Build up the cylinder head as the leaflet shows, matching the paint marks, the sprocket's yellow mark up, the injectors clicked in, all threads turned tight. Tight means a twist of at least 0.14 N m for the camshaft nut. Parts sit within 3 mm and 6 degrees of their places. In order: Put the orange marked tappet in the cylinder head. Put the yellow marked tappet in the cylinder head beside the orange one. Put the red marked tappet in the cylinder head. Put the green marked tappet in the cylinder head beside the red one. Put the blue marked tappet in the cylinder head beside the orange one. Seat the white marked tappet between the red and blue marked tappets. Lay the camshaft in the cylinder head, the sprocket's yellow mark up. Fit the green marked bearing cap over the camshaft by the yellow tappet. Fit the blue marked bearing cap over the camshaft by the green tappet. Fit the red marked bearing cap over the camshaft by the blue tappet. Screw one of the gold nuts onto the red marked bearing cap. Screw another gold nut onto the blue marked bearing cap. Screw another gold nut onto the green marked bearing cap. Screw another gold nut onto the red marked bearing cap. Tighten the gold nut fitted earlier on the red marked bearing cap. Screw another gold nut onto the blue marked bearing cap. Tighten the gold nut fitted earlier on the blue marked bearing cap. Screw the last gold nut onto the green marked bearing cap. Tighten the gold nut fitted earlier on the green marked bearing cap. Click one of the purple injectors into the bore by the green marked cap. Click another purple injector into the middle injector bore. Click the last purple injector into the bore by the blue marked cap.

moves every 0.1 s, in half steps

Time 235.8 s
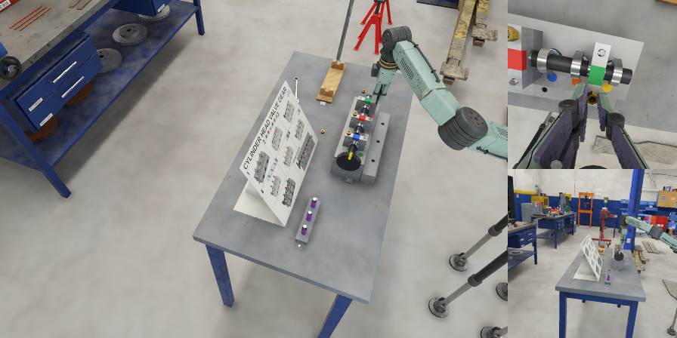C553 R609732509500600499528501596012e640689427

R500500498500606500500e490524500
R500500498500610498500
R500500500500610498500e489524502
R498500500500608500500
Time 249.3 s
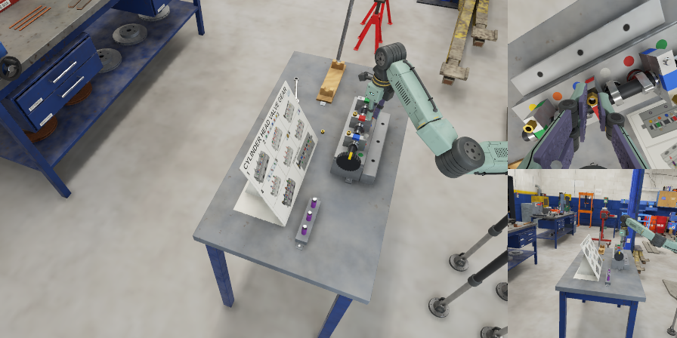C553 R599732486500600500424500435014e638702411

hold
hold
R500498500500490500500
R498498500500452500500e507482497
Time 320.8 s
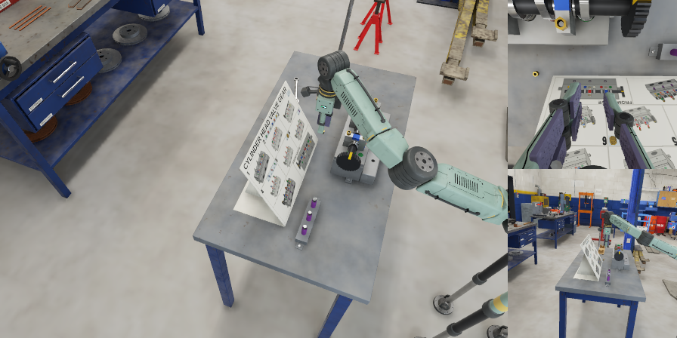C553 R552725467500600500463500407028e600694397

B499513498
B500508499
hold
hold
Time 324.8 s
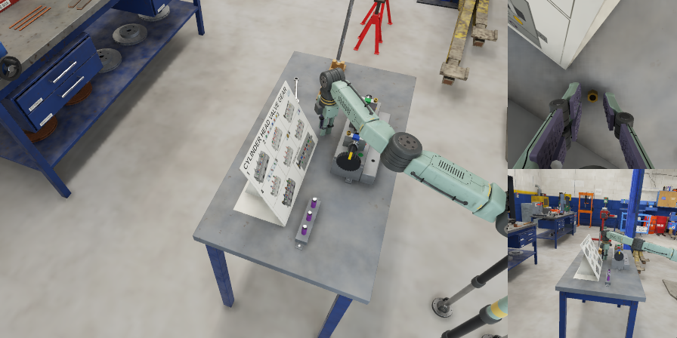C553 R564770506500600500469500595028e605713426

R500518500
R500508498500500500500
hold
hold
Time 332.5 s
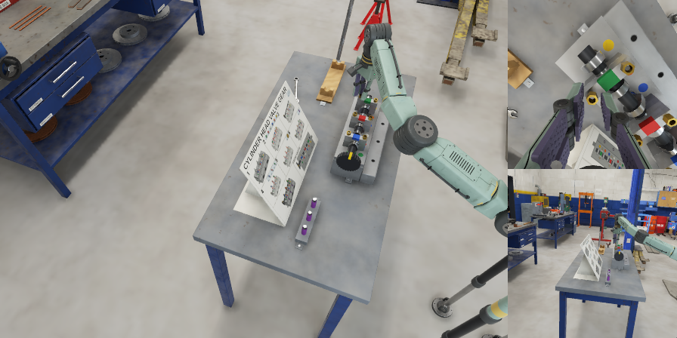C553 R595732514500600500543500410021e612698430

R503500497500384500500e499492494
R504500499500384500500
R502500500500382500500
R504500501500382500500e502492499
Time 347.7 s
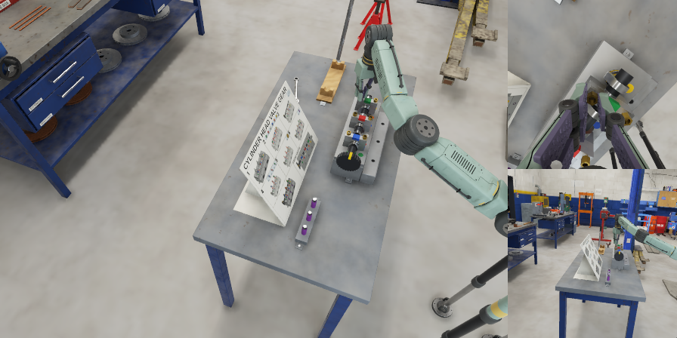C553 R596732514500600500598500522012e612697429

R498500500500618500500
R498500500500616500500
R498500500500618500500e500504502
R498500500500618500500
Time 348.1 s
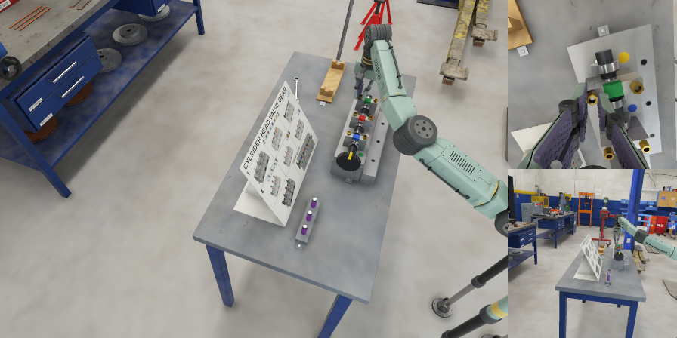C553 R595732514500600500572500431012e611698429

R498500501500618500500
R498500501500620500500e501504504
R498500501500618500500
R498500501500618500500
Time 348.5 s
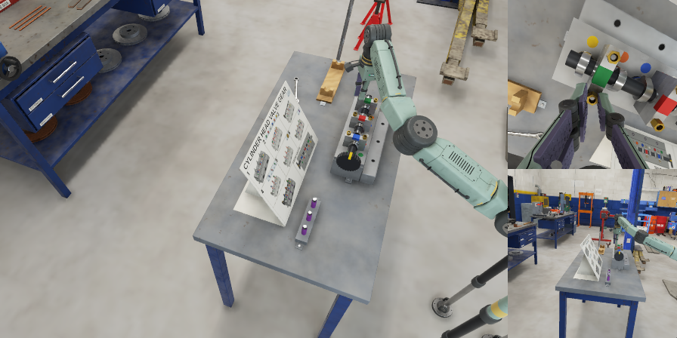C553 R595732514500600500493500400012e612699430

R500500502500616500500e502500500
R500500502500618500500
R500500502500620500500
R500500502500610500500e501502502
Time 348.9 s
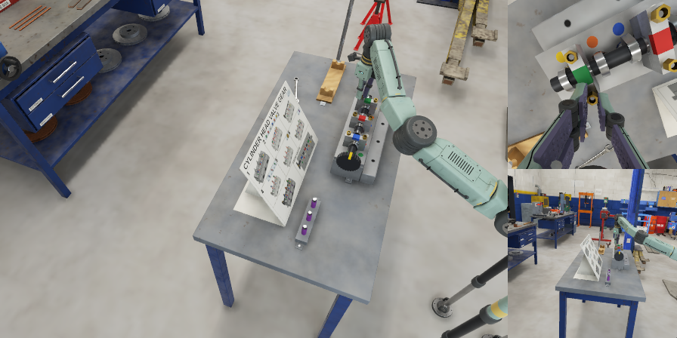C553 R595733515500600500420500440012e612700431

R500500502500570500500
R500500502500526500500
hold
hold
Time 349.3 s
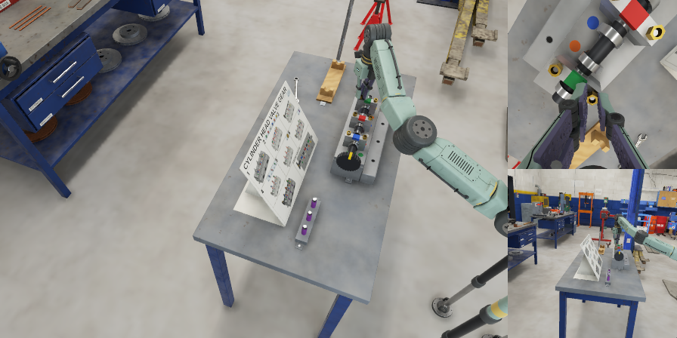C553 R595733515500600500405500468012e612700431

R498500501502500500510
R498500501502500500509
hold
hold
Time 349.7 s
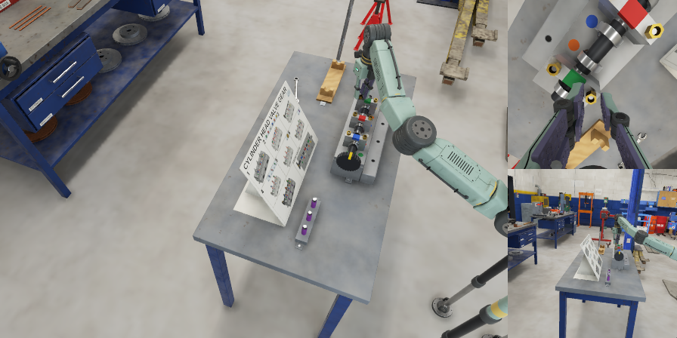C553 R595733515500600500405500468021e612700431

R502500500500492500500
R500500498500454500500
R499500498500412500500
R499500498500394500500e500494500
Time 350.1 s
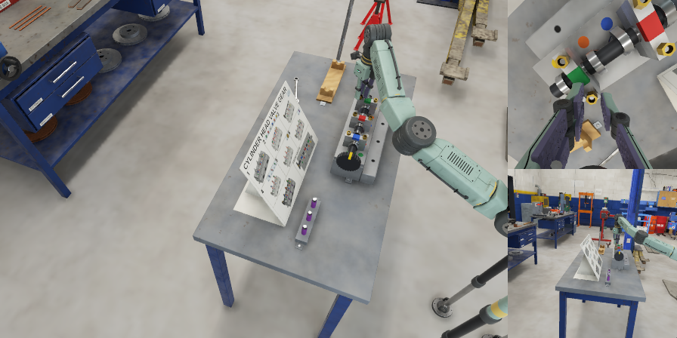C553 R595732515500600500421500439021e612700431

R499500498500390500500
R499498498500388500500e500492498
R500500498500390500500
R500500498500390500500
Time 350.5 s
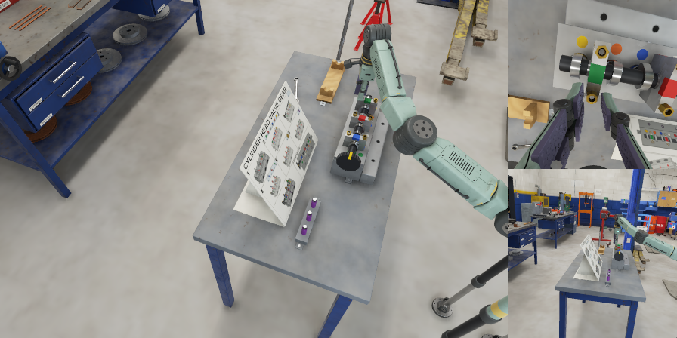C553 R595732515500600500481500402021e612699430

R500500498500390500500e500494498
R500500498500390500500
R503498497500388500500e499492494
R502500499500388500500
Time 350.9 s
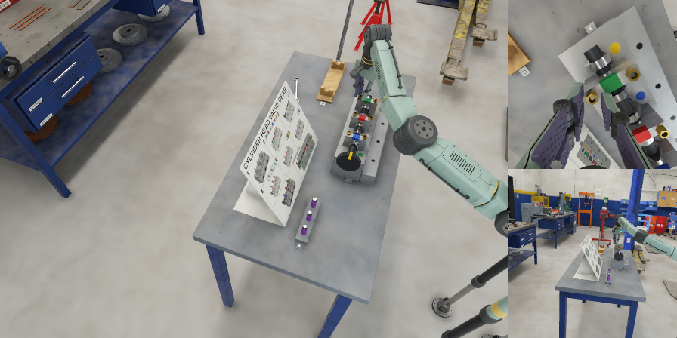C553 R595732514500600500566500425021e611698429

R504500499500390500500e501492496
R504502501500390498500
R502500500500388500500
R502500500500388500500e502492499
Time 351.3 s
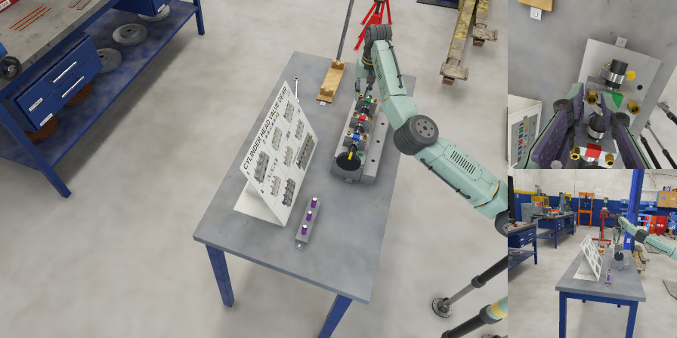C553 R596732514500600500600500498021e612697429

R504500501500390500500
R502498500502390500500
R501500502500388500500e504492499
R500500502500390500500
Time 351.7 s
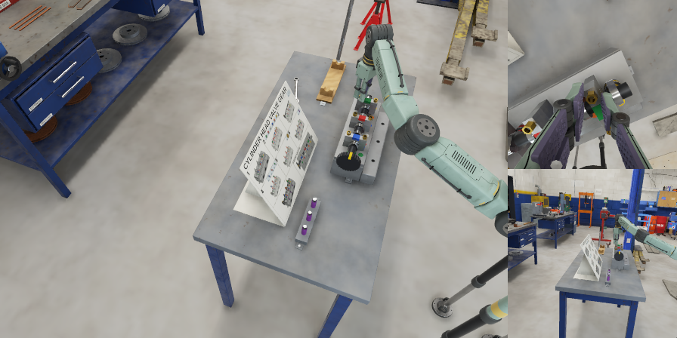C553 R596733514500600500571500571021e612696429

R501500502500394500486
R501500502500426500500e504494499
R500500502500462500500
R500498500500484500500
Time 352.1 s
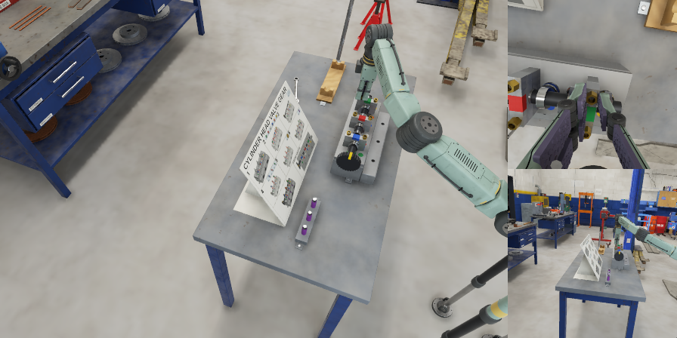C553 R596733514500600500522500598013e613694429

R500498500502504500500
R500500500500550500500
R500500500500594500500
R500500498500616500500e496504499
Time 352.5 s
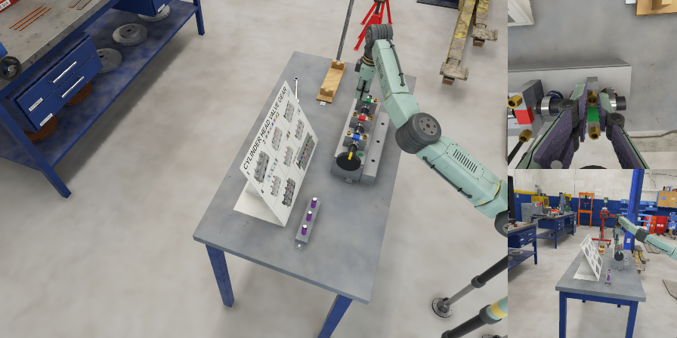C553 R596733514500600500543500590012e612696429

R500500498500620500500
R499500498500622500500
R498500500500620500500e498506501
R498500500500618500500
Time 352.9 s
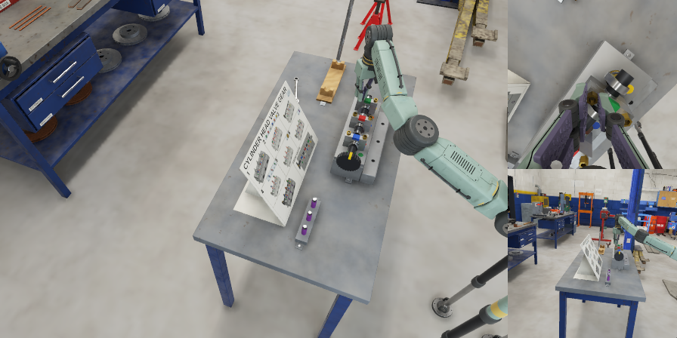C553 R596733514500600500597500524012e611697429

R498500500500618500500e498504501
R498500500498620500500
R498500500498622500500e503504507
R498500501500620500500
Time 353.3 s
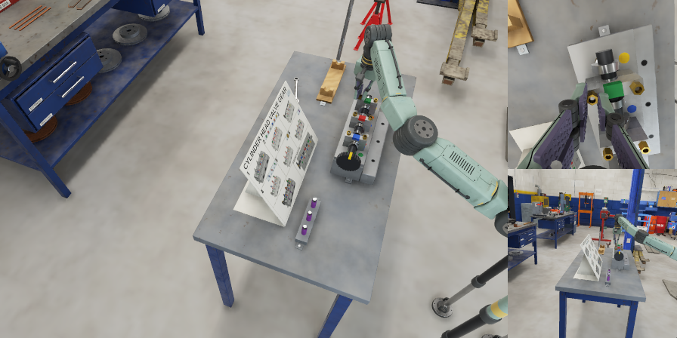C553 R595733514500600500580500441012e611698429

R498500501500620500500
R498500501500620500500e501502504
R500500502500620500500
R500500502500618500500
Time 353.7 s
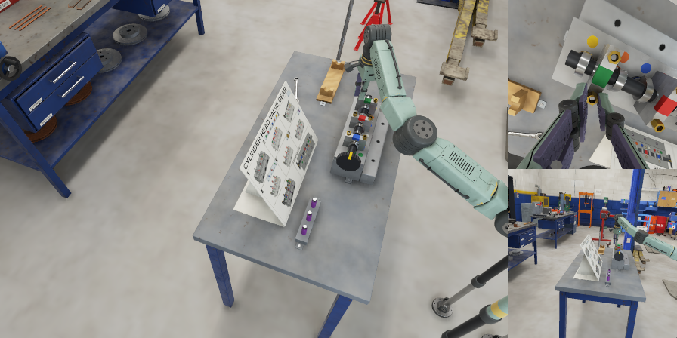C553 R595733514500600500494500400012e612699430

R500500502500620500500e501502502
R500500502500620500500
R500500502500612500500
R500500502500572500500
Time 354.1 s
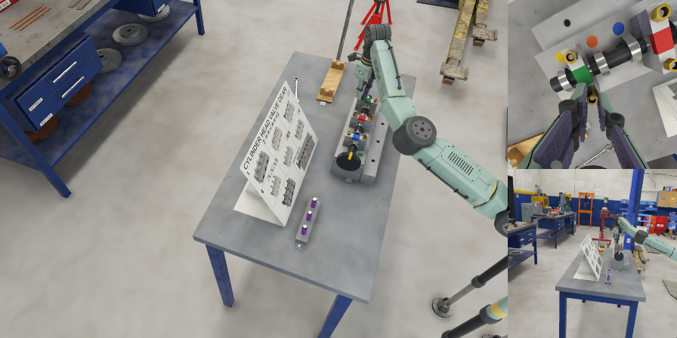C553 R595733515500600500421500439012e612701431

R500500500500530500500
hold
hold
R498500500500502500510
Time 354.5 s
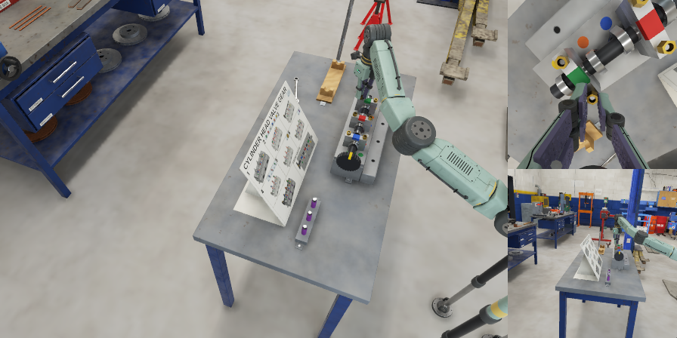C553 R595733515500600500414500449013e612701431

R498500500500502500509
hold
hold
hold
hold
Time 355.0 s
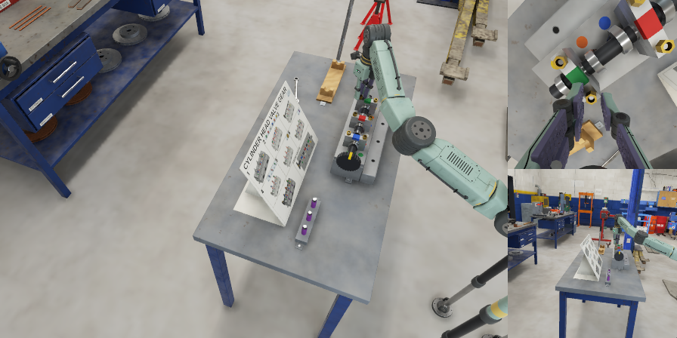C553 R595733515500600500413500450022e612701431

R502484500e508484502
R502468499500498500500
R514458493500488500503
R529462488500476500500
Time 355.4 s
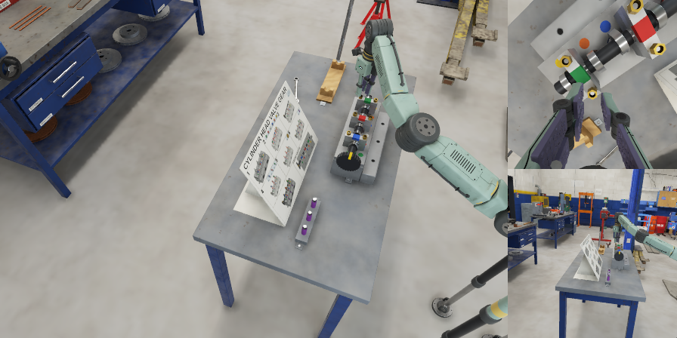C553 R596727514500600500415500447022e613697432

R546476480500462500500
R557492475500454500500
R546514478500462500500e477502468
R528526488498476500500
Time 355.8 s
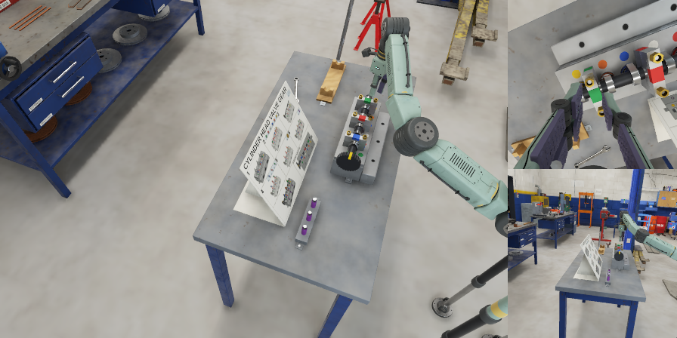C553 R606725510499600501433500425025e610696426

R512520495498488500500
R504508499
R500500500500500498500
R500500500
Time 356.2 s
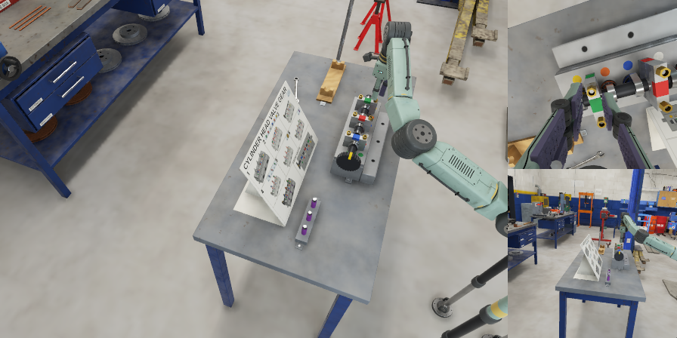C553 R608728509499600500438499422025e609697425

R500502500
R500510500
R500520500
R500524500
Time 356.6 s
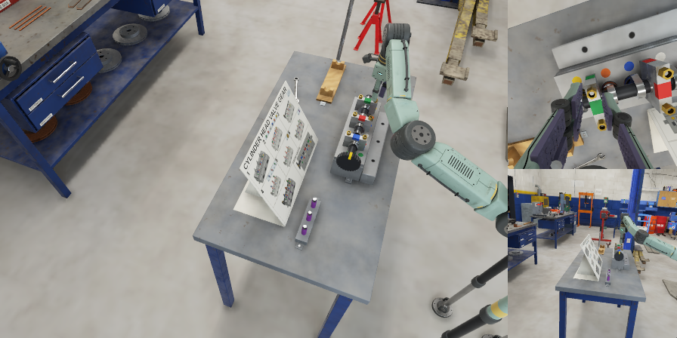C553 R608729509500600500437500422025e608698424

R500520502500498500482
R500512500
hold
hold
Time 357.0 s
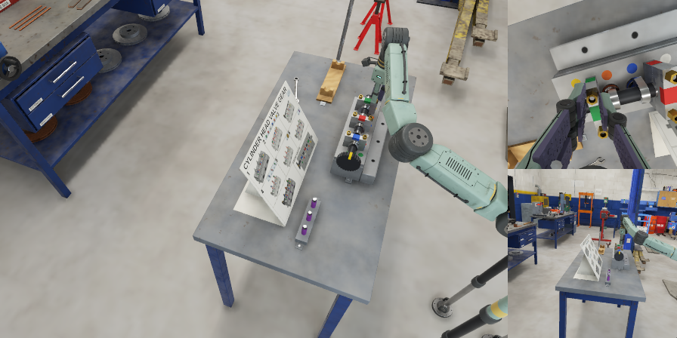C553 R608733510500600500438500421016e607700424

R498500500
hold
hold
hold
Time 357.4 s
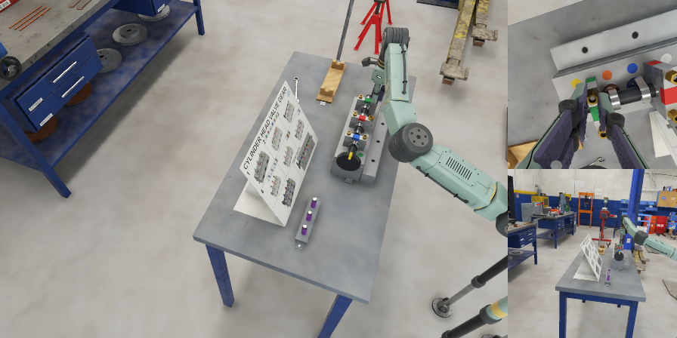C553 R608733510500600500438500421012e607700424

R498500500500506500500
R500500500500534500500
R500500502500558500500e501500502
R500500502500544500500
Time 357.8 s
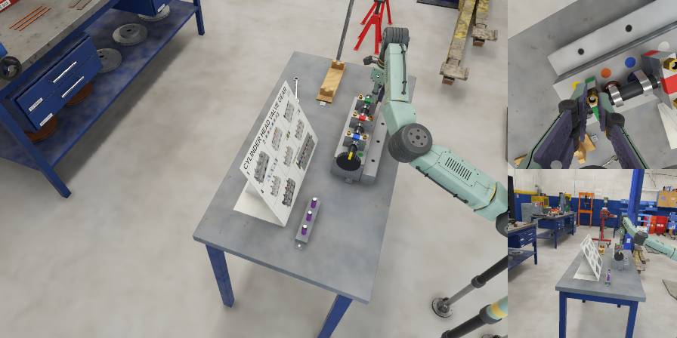C553 R608733510500600500423500436012e607700424

R498500500500520500500
hold
hold
R498500500500502500510
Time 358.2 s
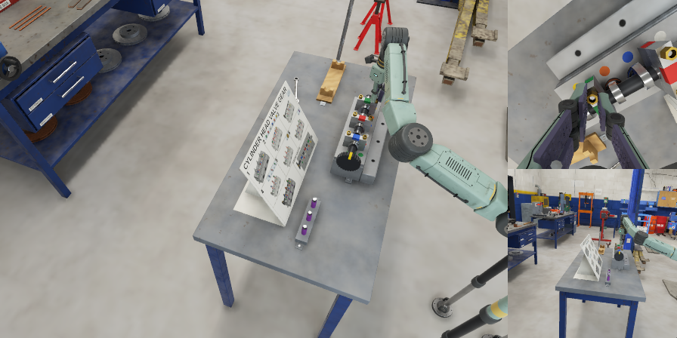C553 R608733510501600500418500443012e607700424

R500500500500502502509
hold
hold
R500500500
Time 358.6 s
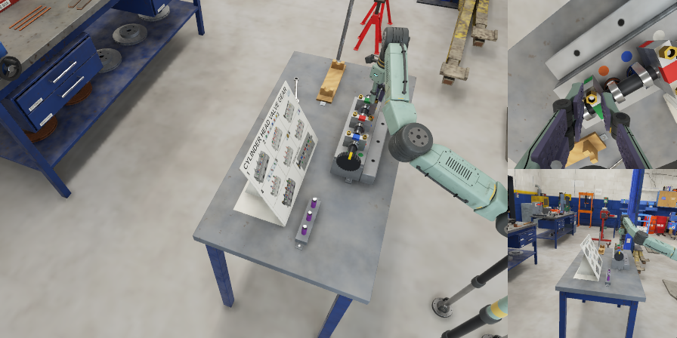C553 R608733510500600500418500443022e607700424

hold
hold
R500484500
R499470498
R490464483500496500500
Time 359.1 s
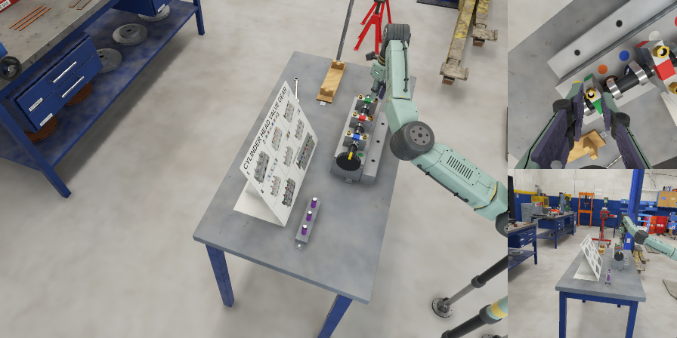C553 R608730510500600500418500443022e608699425

R476468463500494500508
R455476438500490500500e473488442
R442484416500484500500e462494417
R432494404500482498500e458502408
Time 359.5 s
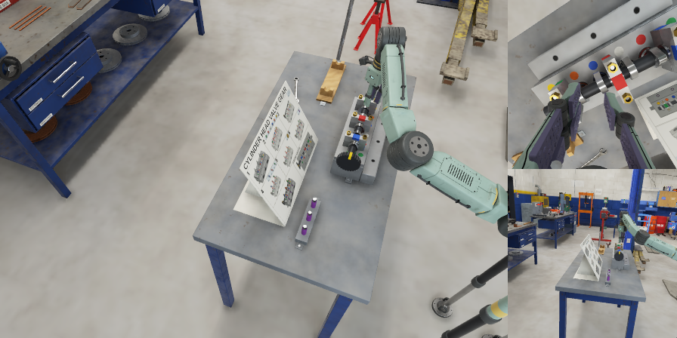C553 R599724497499600500422500437030e603697413

R433498402500484498500e468490402
R432502404498484500500e480480403
R434500404498482500500e485486408
R431500401498482500500e486498410
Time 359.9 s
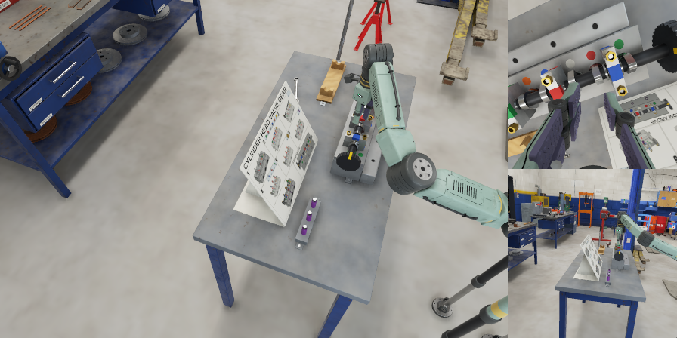C553 R583724474500600500432500427030e597694392

R432502404500482500500e489506417
R431502401500482500500e492510420
R434500404498484500500e499506428
R434502404498484500500e502504431
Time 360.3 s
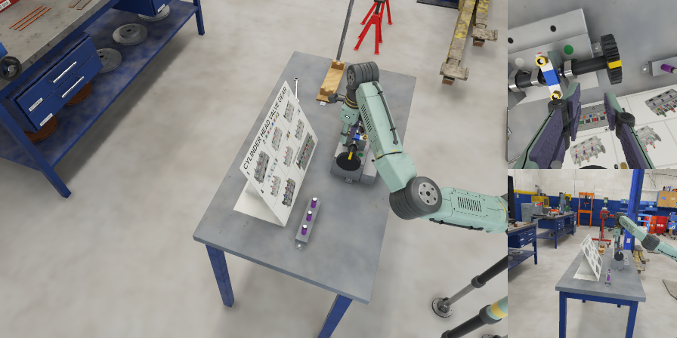C553 R569724452500600500442500418030e596696374

R434504404498482500500e503508435
R431512401500482500500e505508433
R432522404500484500500e507510438
R439538411500484500500e512500441
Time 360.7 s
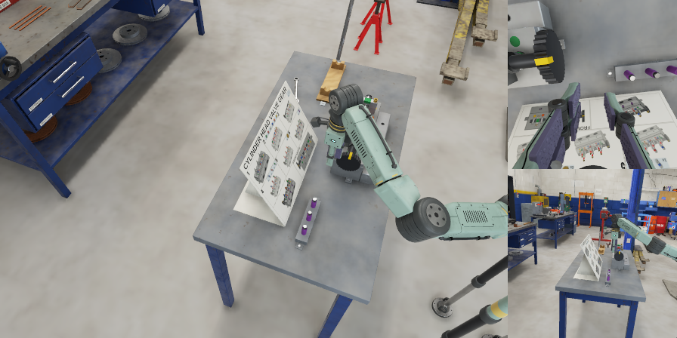C553 R555728432501600501453501412030e597698360

R442554416498484501500e513506444
R449570428498486501500e508526448
R460580443500490500500e499540461
R474572463500494500500e499538469
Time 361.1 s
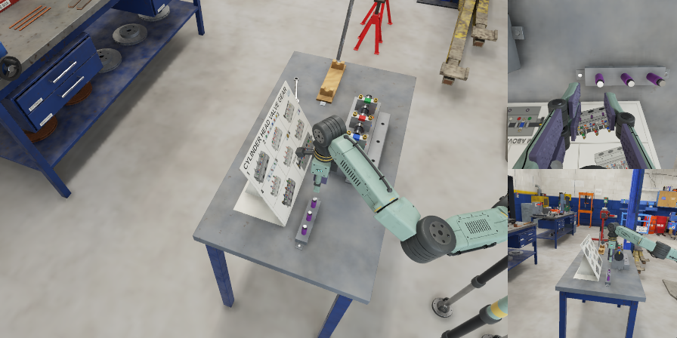C553 R545743417501600500461500408030e599703349

R487554478e501526480
R496526493
R499508498
hold
hold
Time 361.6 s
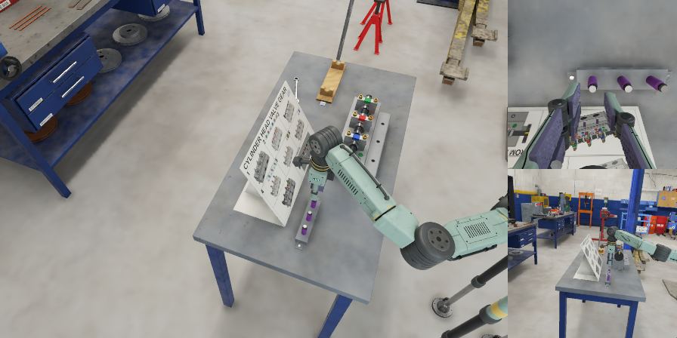C553 R544748415500600500462500408030e599706347

R502518500
R502536499
R500546498500498500500
R500544500
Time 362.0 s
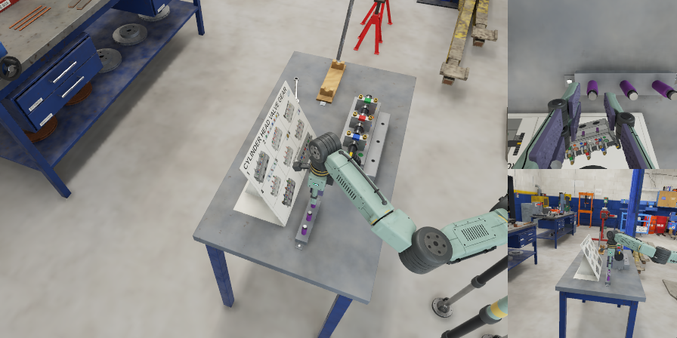C553 R544754415500600500462500408030e599710345

R500542500
R500536500500500500478e499512496
R500524500
R500510498
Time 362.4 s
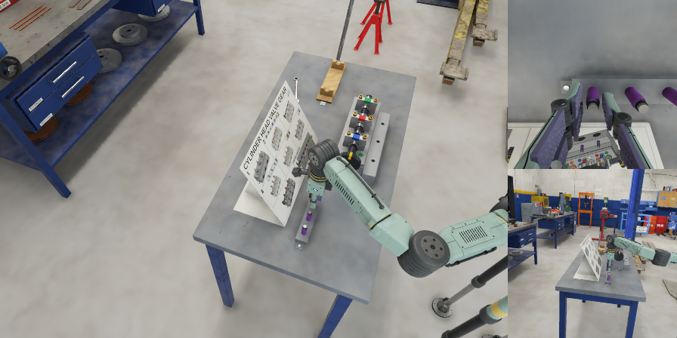C553 R544762415500600500462500407021e598713345

hold
R500500500
hold
hold
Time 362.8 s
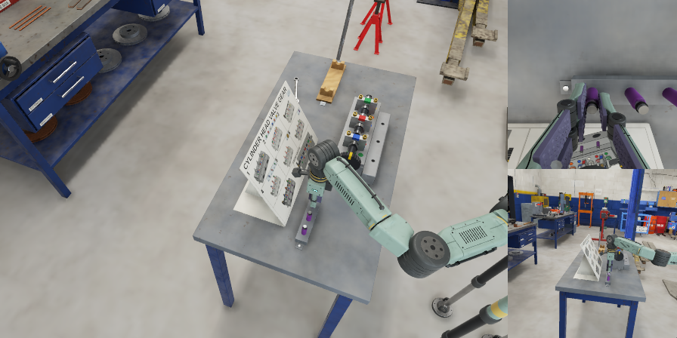C553 R544762415500600500462500407015e598713344

hold
hold
R500484500
R500466500
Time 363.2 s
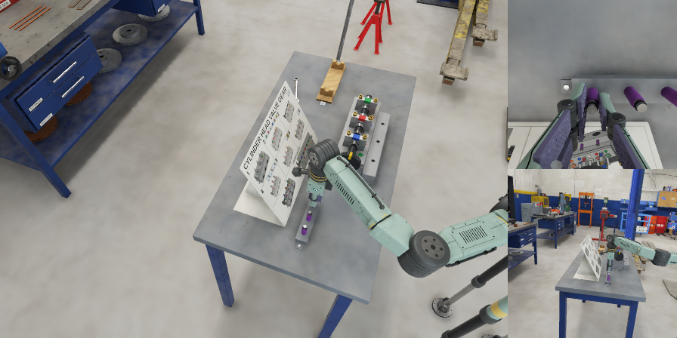C553 R544760415500600500462500407014e598713344

R500446500
R500436500e504466509
R500434500e506460510
R501432502
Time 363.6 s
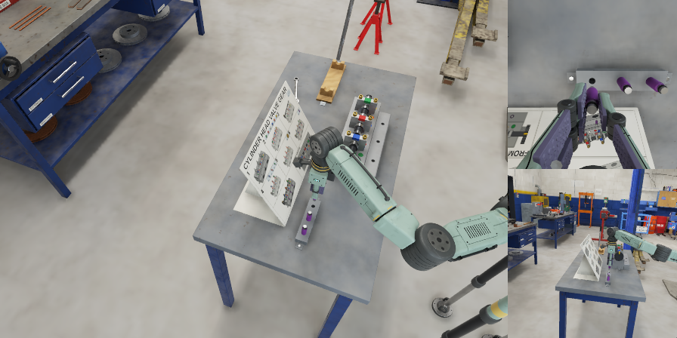C553 R544747415500600500462500407014e599706346

R511422513
R523414526
R536408539e507450532
R545412552e507446539
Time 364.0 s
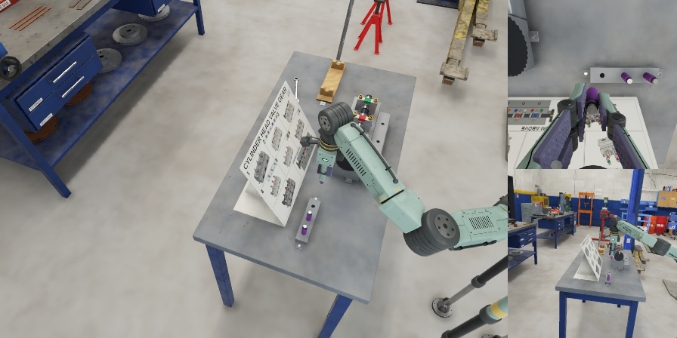C553 R550729422500600500462500407014e600698351

R557422565e506452545
R566438575e505460547
R573460583e503472546
R574476585500500500500e499480549
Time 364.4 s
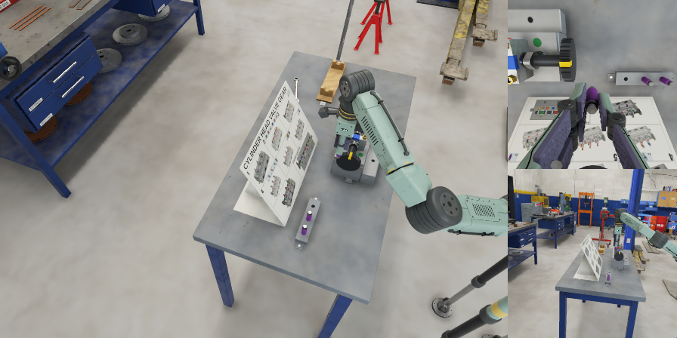C553 R564717438500600500462500407014e601689361

R578490588e498486553
R578496588e500488553
R578500588e500490560
R577500590e503488564
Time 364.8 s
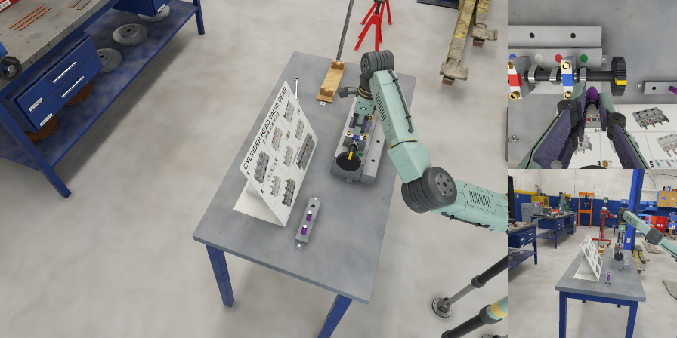C553 R581716457500600499462499407014e601686374

R579500591e507488567
R580500589e510488572
R578500586e512492573
R579500591e516492580
